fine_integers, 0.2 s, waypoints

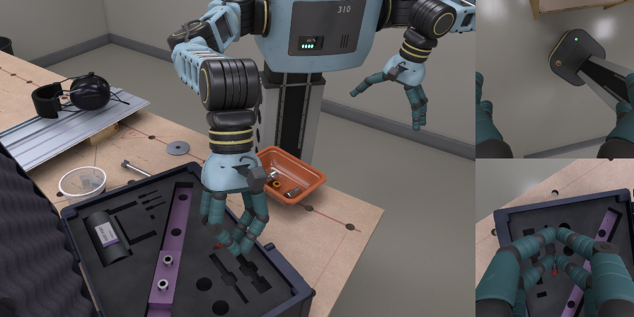R 707 -349 176, 41 -2 -91, 20 -97 12, 0, tips 19 -5 131, 19 8 131, -19 8 131, -19 -8 131. L 349 80 150, -6 -15 -99, -80 -58 14, 112, tips 19 82 121, 19 -82 121, -19 -82 121, -19 82 121. Camera 1071 -423 606, -78 16 -60, 19 98 2
70672,-34943,17555,29828,3443,6444,0,1857,-520,13060,1857,793,13055,-1857,777,13080,-1857,-770,13069,34930,8038,15000,26560,-13410,221,11170,1857,8164,12097,1857,-8248,12112,-1857,-8244,12101,-1857,8203,12094

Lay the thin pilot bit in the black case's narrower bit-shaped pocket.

70642,-35125,16355,29831,3454,6444,0,1857,-276,12896,1857,402,12858,-1857,326,12866,-1857,-322,12865,34933,8044,14994,26526,-13548,202,11170,1857,8236,12049,1857,-8138,12172,-1857,-8261,12046,-1857,8240,12065
